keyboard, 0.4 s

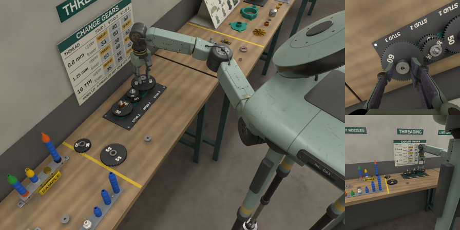R -146 923 1048, 0 100 0, -83 0 -56, 40. Base. Camera 1015, 0 76 65, 100 0 0

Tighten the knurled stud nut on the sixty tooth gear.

> f1 q7 x21
